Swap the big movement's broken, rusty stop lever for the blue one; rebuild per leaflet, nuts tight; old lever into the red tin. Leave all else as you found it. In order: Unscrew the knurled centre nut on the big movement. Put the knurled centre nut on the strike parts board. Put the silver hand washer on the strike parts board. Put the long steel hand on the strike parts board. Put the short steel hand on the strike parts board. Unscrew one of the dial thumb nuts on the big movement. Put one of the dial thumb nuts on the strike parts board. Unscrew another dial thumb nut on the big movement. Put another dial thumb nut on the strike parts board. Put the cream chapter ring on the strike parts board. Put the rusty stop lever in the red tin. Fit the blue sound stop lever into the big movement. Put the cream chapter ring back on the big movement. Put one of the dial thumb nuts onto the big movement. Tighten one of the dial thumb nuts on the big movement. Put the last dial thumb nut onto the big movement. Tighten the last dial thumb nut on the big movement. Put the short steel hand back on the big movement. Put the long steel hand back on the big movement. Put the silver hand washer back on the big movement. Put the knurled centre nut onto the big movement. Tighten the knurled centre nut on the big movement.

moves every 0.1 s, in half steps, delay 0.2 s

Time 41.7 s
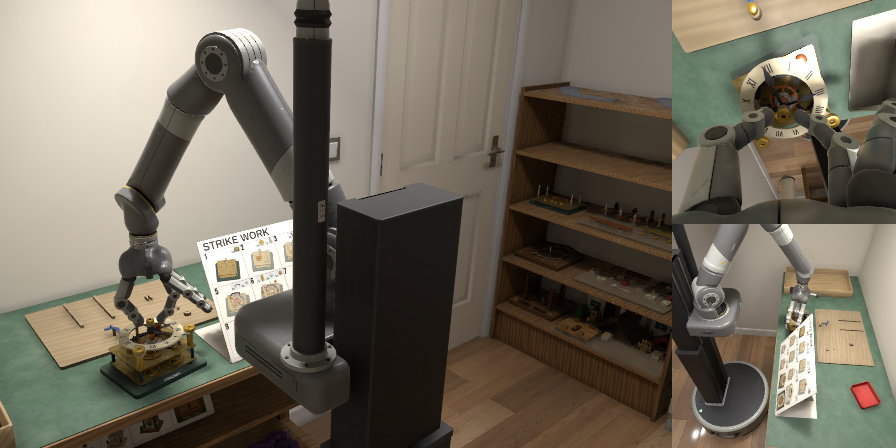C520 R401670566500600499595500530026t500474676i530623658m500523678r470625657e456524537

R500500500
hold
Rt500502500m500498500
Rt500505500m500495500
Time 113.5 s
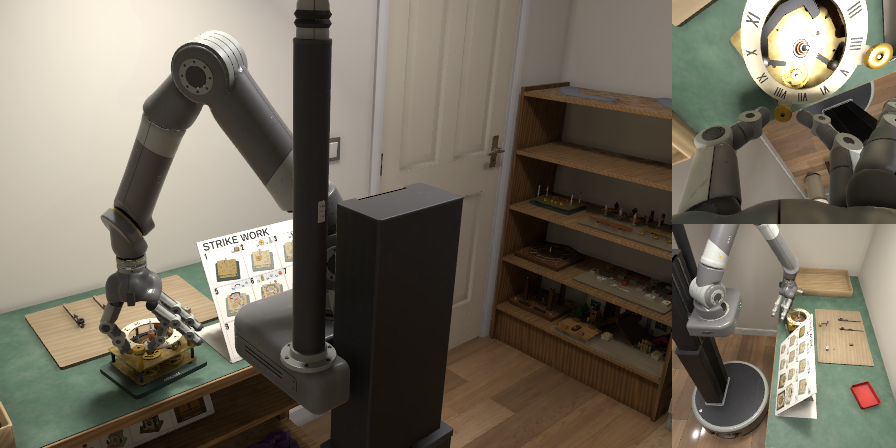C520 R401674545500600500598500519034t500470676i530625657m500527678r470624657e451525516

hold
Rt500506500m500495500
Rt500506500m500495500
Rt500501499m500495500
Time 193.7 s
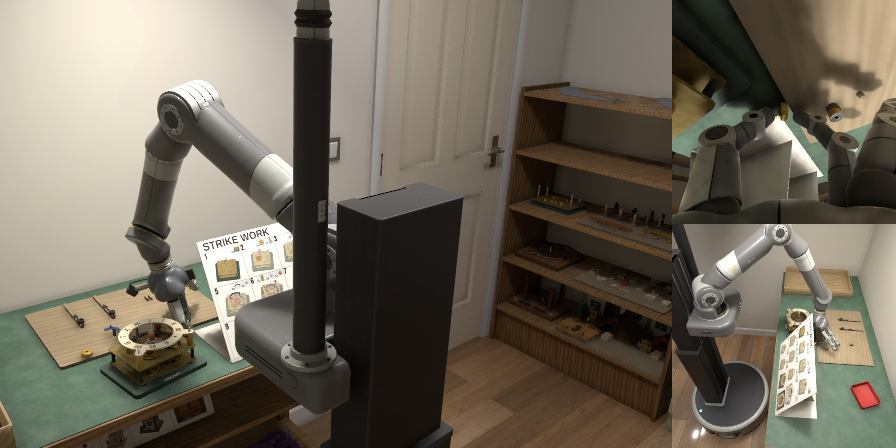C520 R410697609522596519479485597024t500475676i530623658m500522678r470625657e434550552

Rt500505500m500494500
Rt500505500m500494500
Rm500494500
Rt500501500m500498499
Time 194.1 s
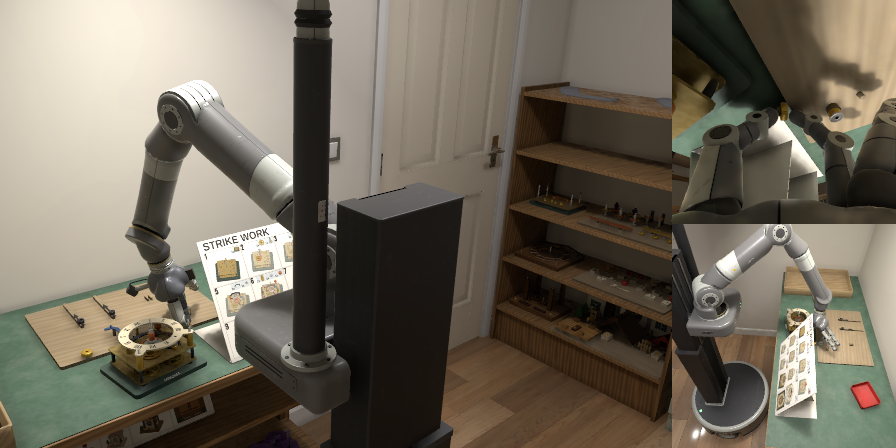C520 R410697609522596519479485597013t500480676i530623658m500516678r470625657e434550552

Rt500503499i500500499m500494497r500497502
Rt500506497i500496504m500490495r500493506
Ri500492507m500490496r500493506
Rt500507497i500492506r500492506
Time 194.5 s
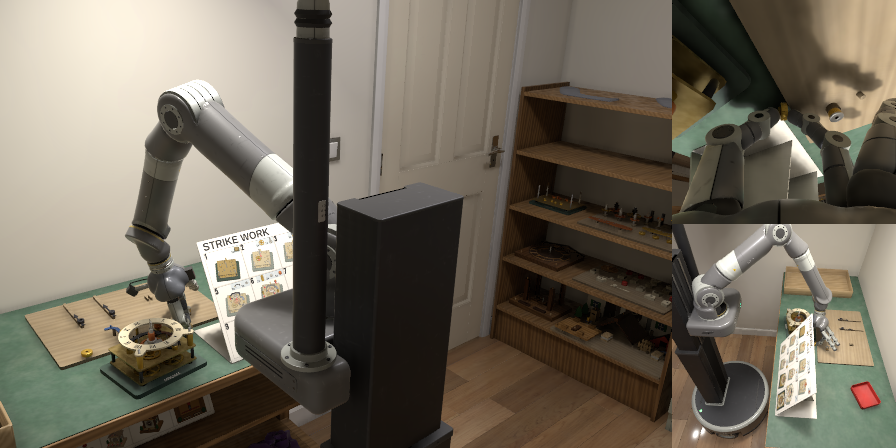C520 R410697608522596519479485597008t500482676i530623659m500514678r470624657e434550552

Ri500492506r500492506
Ri500493505r500492506
Ri500493505r500492505
Rr500492505
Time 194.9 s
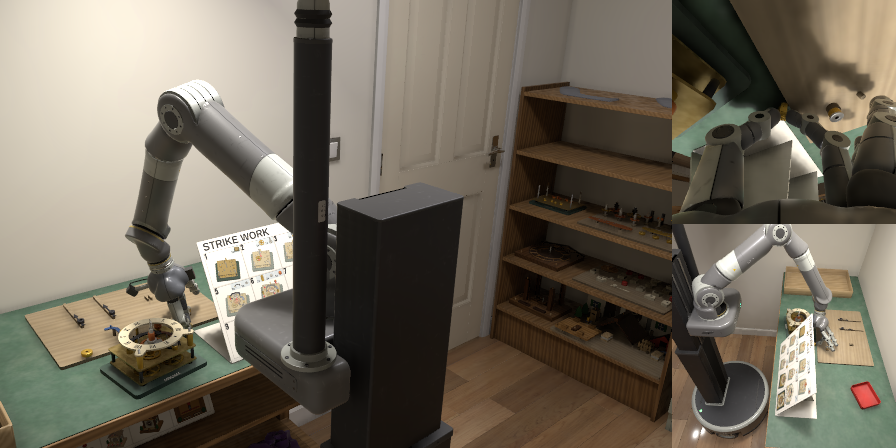C520 R411697608522596519479486597005t500483675i530613667m500512677r470615665e434550552

R500500500r500492505
R500496500i500500499r500492505
R500490498i500501499r500492504
R500486498i500499500
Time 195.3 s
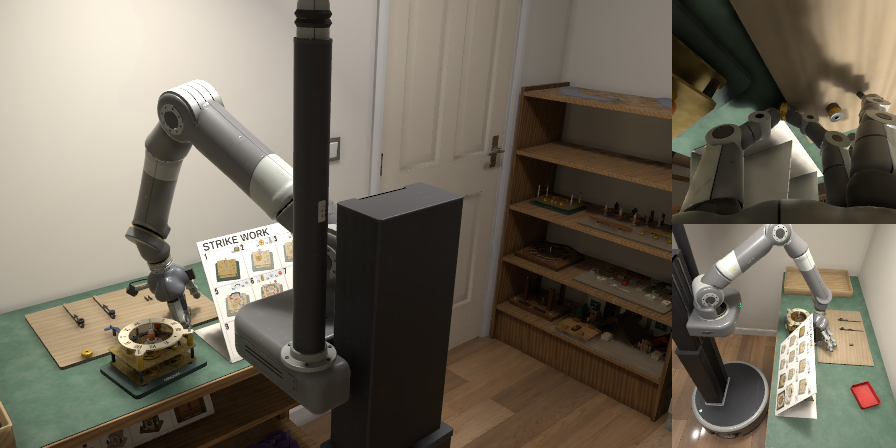C520 R411697608522596519479486597005t500483675i530607671m500512677r470605671e434550552

R500482502i500495503r500496502
R497480505r500497501
R497484505i500495503
hold
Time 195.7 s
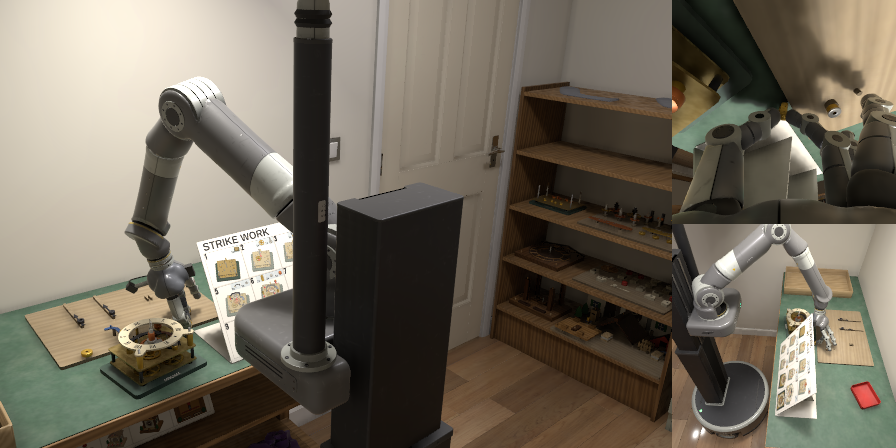C520 R410694608522596519479485597005t500483675i530605672m500512677r470597675e435548552

hold
R498500500
hold
R496498501501514502500
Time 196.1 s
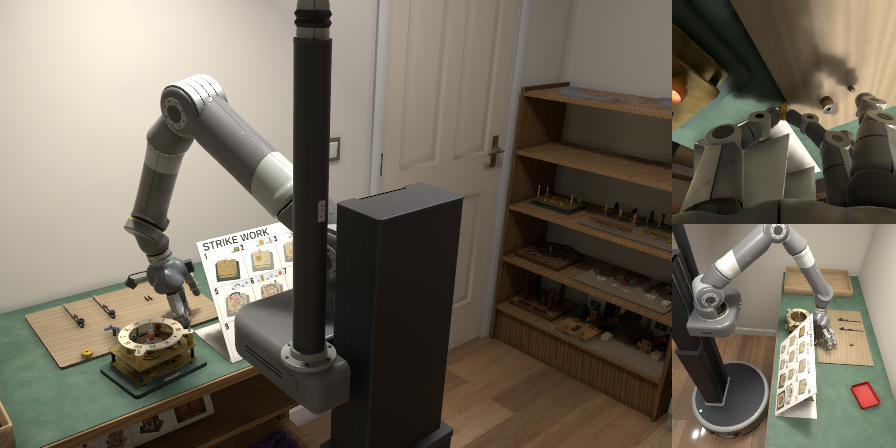C520 R410692609522596519479485597005t500483675i530600674m500512677r470595676e436547551

R488494506504542507500
R484494507507562512500
R484496507507566512500
R485498505506566512500
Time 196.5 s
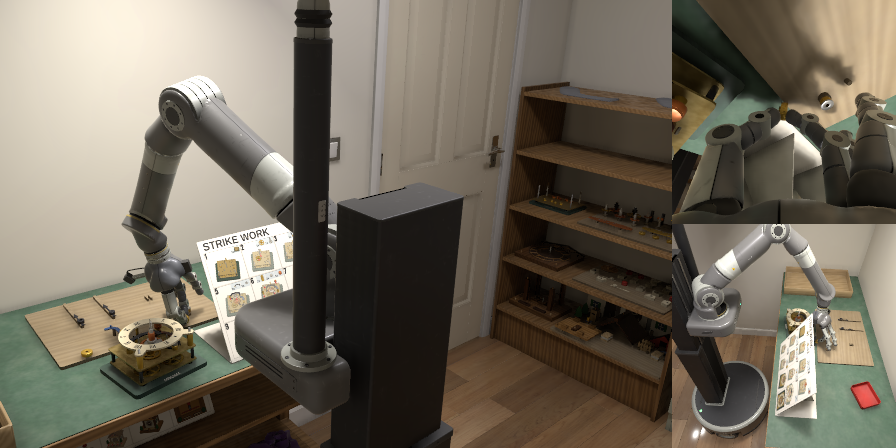C520 R408691610523596517500483598005t500483675i530600674m500512677r470595676e435548551

R487502503506566510500
R487506501506566508500
R487506501508566508500e488518499
R492508500507552506500
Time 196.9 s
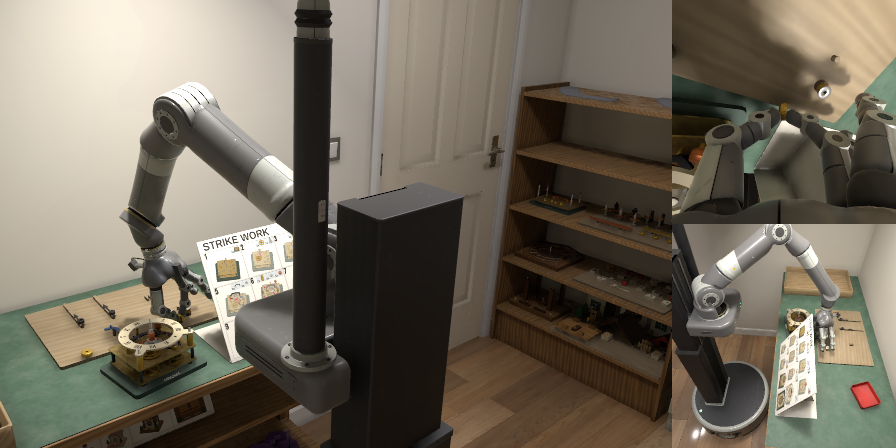C520 R405691610522597510550480584005t500483675i530600674m500512677r470595676e432551550

R498510501501524502500
R500510500500504502500
R500510500
R500506500
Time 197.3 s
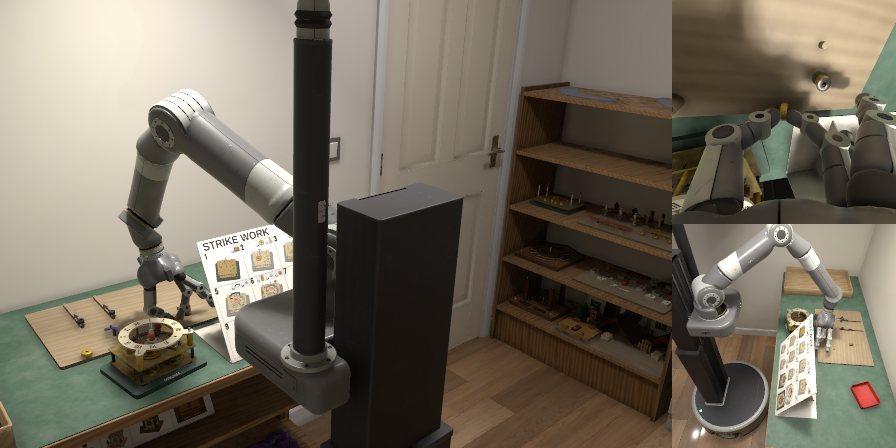C520 R403693610522597506574479564005t500483675i530600674m500512677r470595676e430555550

hold
hold
hold
Rt500503499m500496499
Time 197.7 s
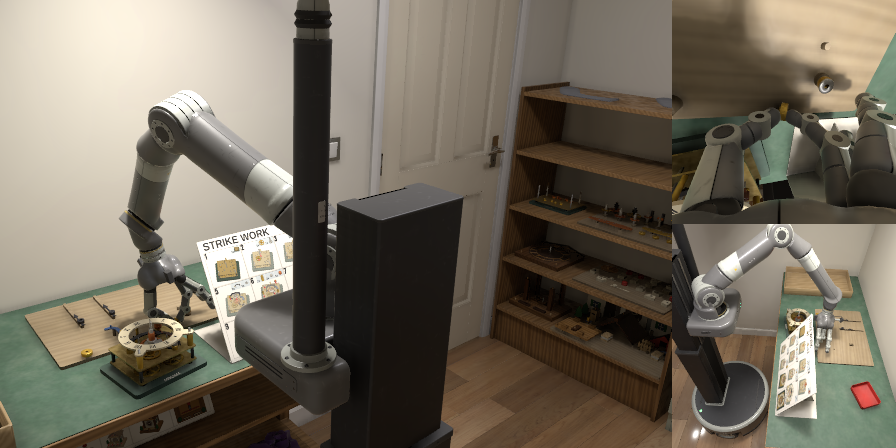C520 R403694610521597507574479564005t500483675i530600674m500512677r470595676e429555551

Rt500500501m500499500
Rt500498500m500501500
Rt500497500m500503500
Rt500496499m500504499
Rt500492500i500507496m500510500r500509496
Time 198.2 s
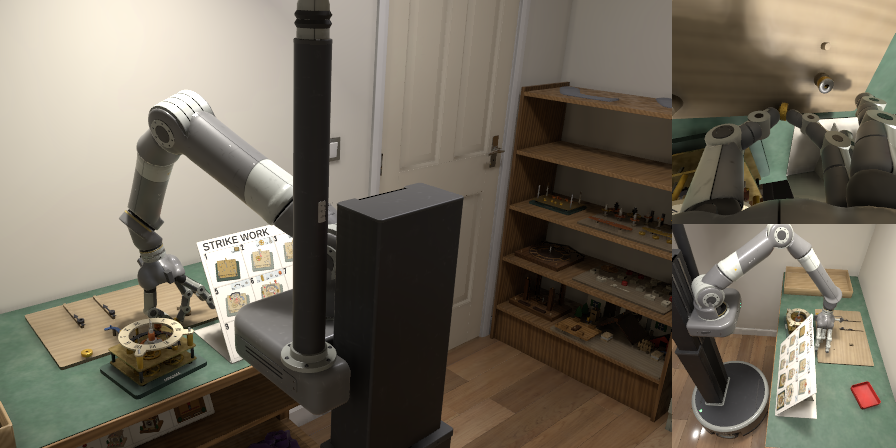C520 R403694610521597507574479564008t500482676i530600674m500513678r470595676e429555551

Rt500490500i500514491m500512500r500519490
Ri500518488m500510501r500520488
Ri500516488r500516489
Ri500510492r500512491
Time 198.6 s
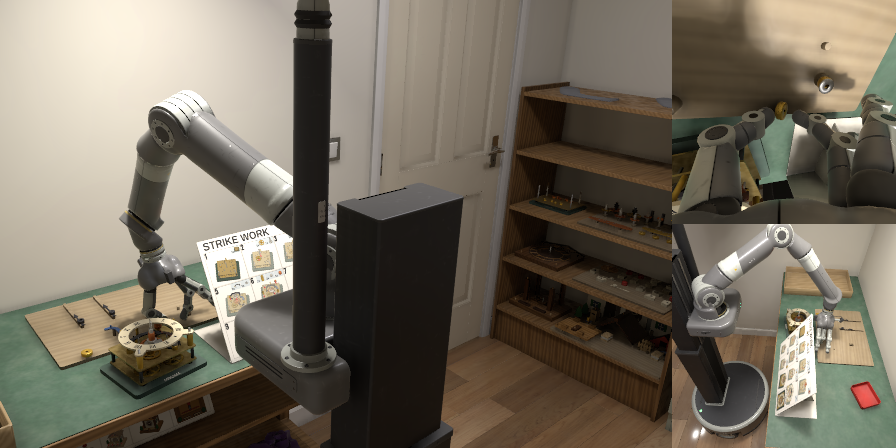C520 R403694610521597507574479564026t500473676i530610669m500523678r470608670e429555551

Ri500505495r500509493
R500498500i500505496m500501500
Rr500502498
R497498497i500503497
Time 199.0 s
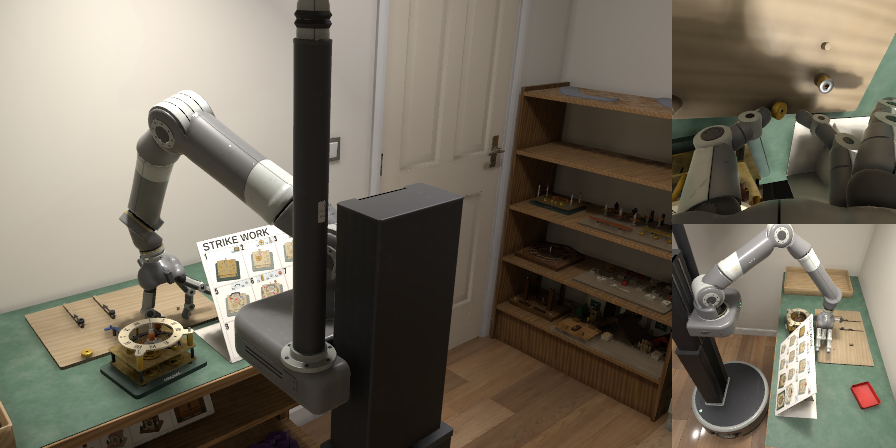C520 R403694610521597507574479564033t500470676i530620661m500527678r470624658e429555551

R495498495i500504496r500501499
R492498492i500504496r500503497
R490500491i500503497
R490500491i500503497r500503497
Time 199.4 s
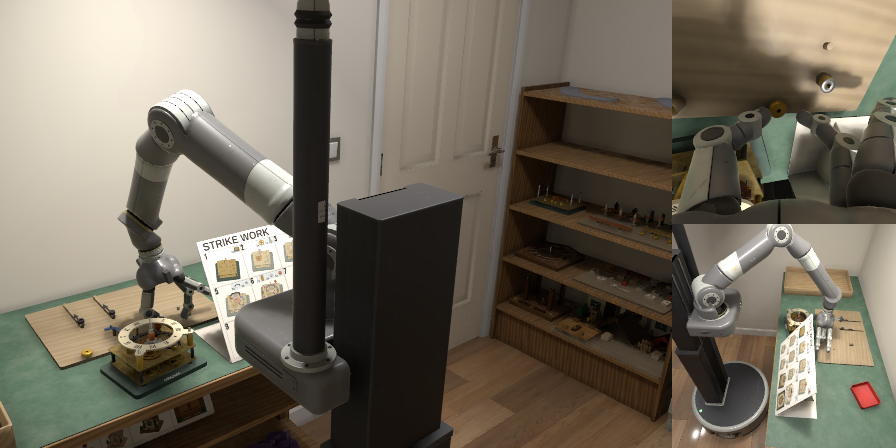C520 R402694610521597507574479564034t500470676i530620661m500527678r470622659e429555550

R490500491
R492498492i500503497
R493494494
R495486497i500503497
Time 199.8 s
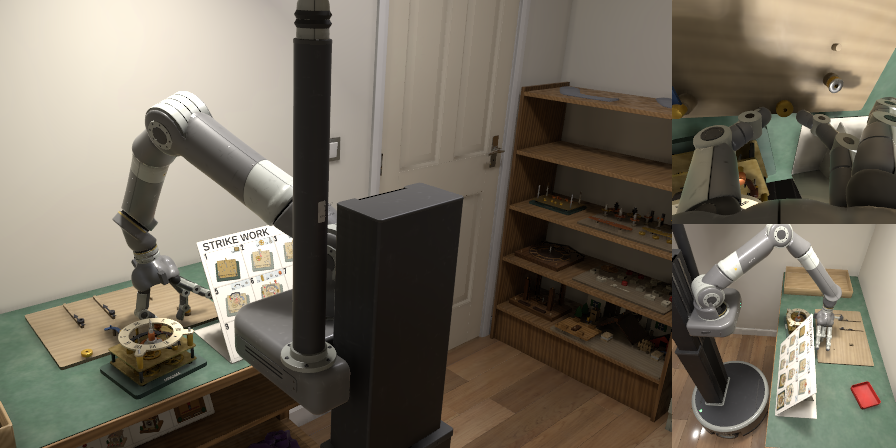C520 R400694608521597507574479565034t500470676i530619662m500527678r470622659e428556549

R497476497i500507494
R500466498i500507494
R500470500i500507493
R500484500i500503497
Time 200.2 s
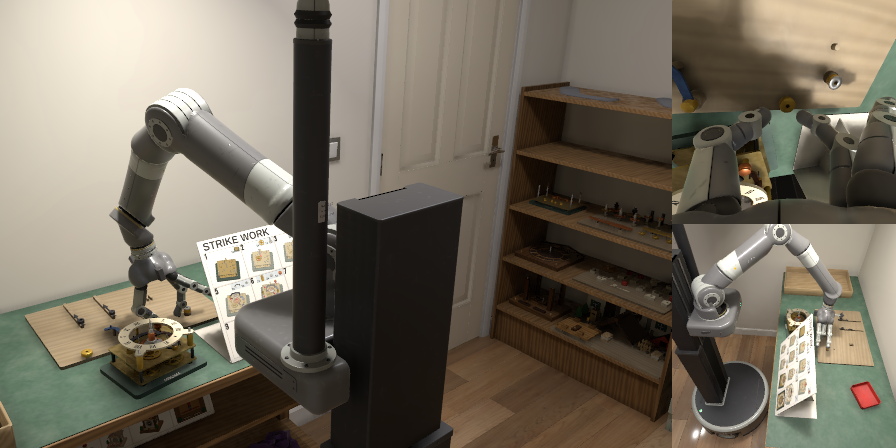C520 R399690607521597507574479564034t500470676i530620661m500527678r470622659e429554548

hold
hold
R500484500t500496500m500505500
R500464500t500487500m500513500
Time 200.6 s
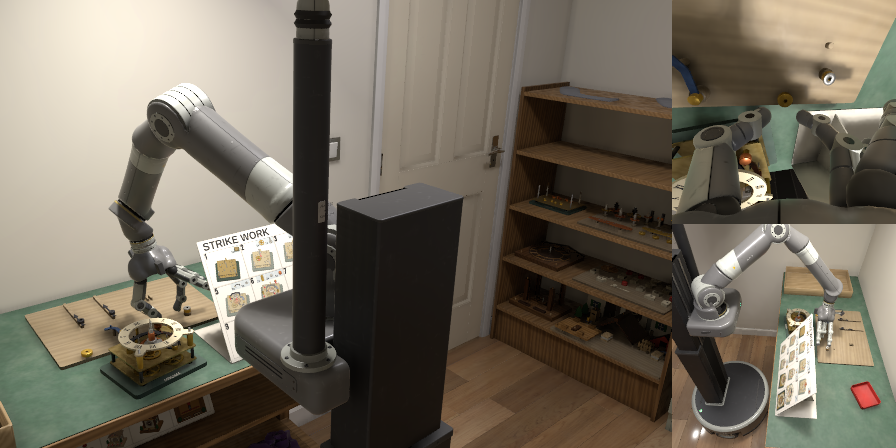C520 R399687607521597507574479564034t500470676i530625656m500527678r470622659e430551547

R500452500t500479500m500521500
R502446499500498498500t500474500m500525500
R502436492498486500500t500472500m500527500
R502432484498466500500t500471500m500527500
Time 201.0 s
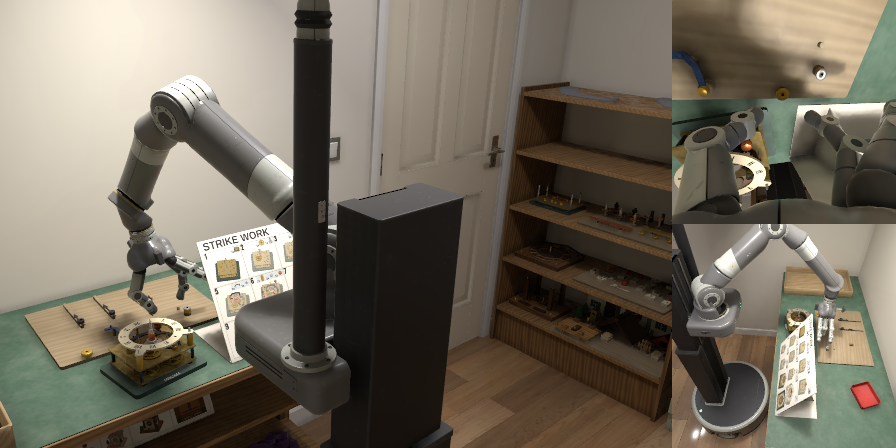C520 R399679607521597507573479565063t500456676i530625656m500543678r470622659e433548545

R504446472496438499500t500471500m500527500
R503466462494416499500t500470499m500524500
R504482458492408498500t500481499m500517499
R504488458493406496500t500489499
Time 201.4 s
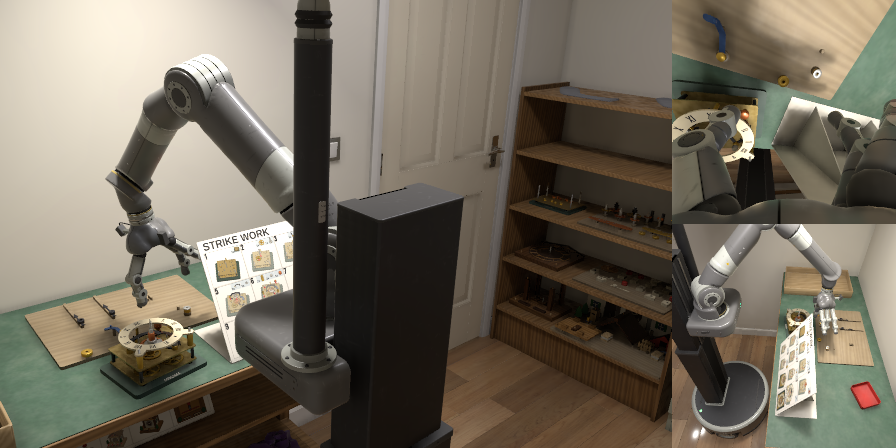C520 R399666602518598512546481587132t500422677i530625656m500578679r470622659e441537541

R505492460493408496500
R504494458493408496500t500499500m500501500
R504496458495408495500
R504498458497408495500
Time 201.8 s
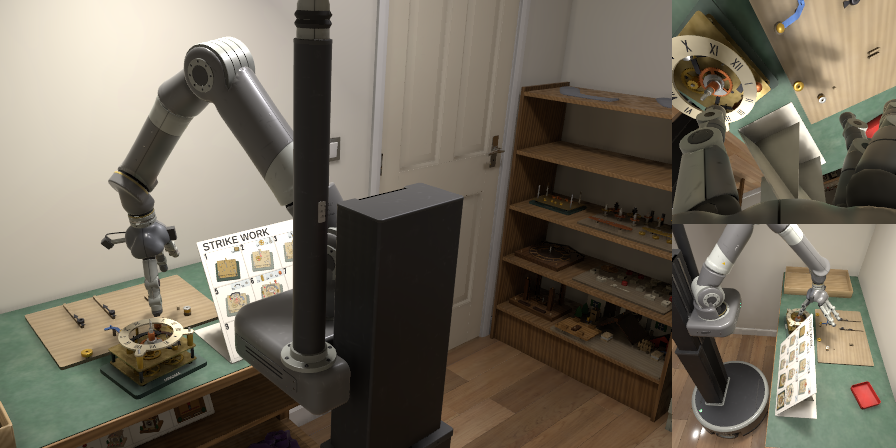C520 R400664593509598517476486596152t500407676i530625656m500590678r470622659e451528539

R506500458497408493500
R505500460497406493500
R503500460497406493500
R503502460500408492500
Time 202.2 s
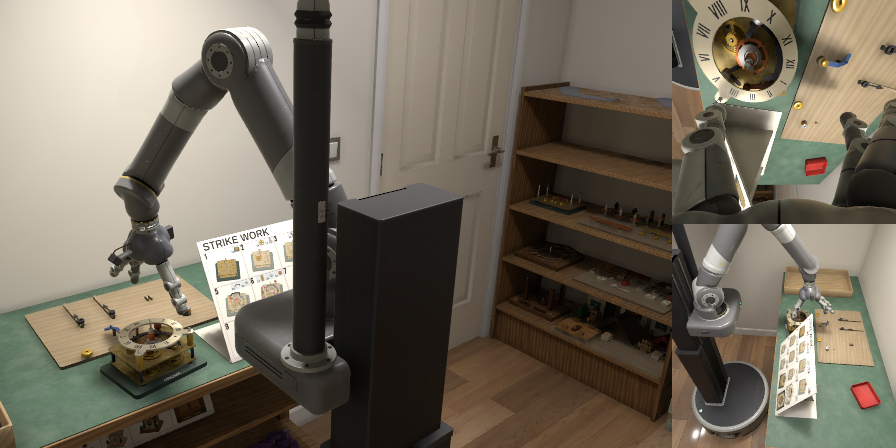C520 R401663584501598518417490555152t500407676i530625656m500591678r470622659e459523539

R506504458501408494500
R506504458503408495500
R505508460503408495500
R503516462503412495500
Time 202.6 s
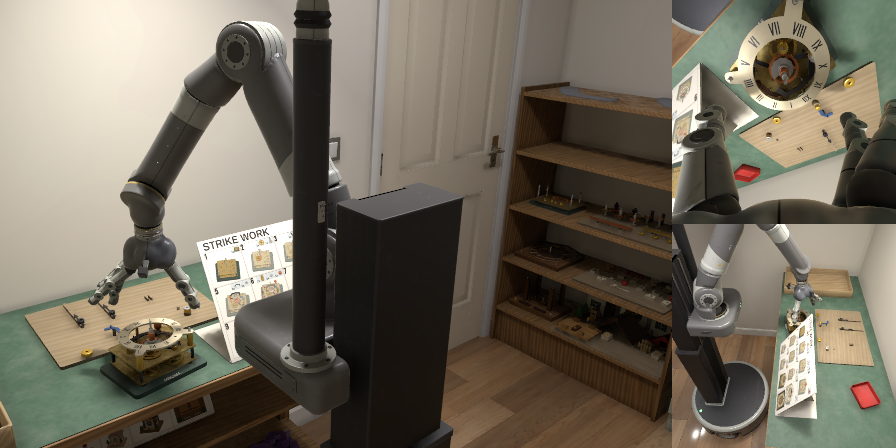C520 R401664574493598516401495485152t500407676i530625656m500591678r470622659e465520540

R501528469503426497500
R502536476502444499500
R503526486502470500500
hold
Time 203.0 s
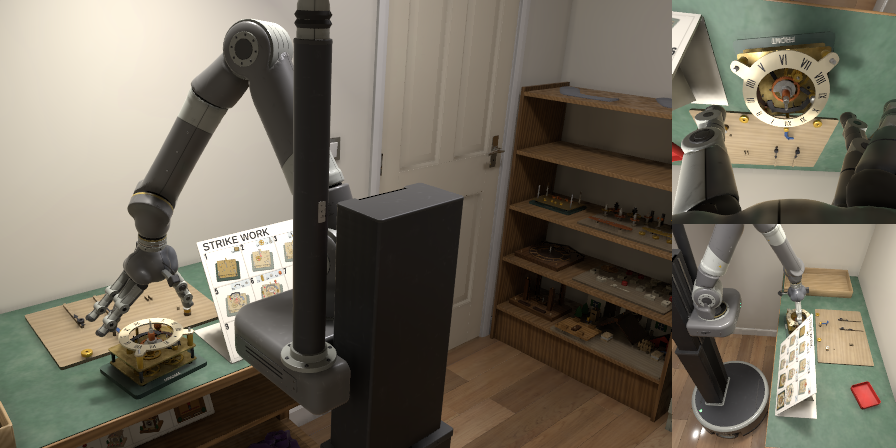C520 R402668567487598513428500430152t500407676i530625656m500591678r470622659e468520543

R500500500
hold
hold
hold
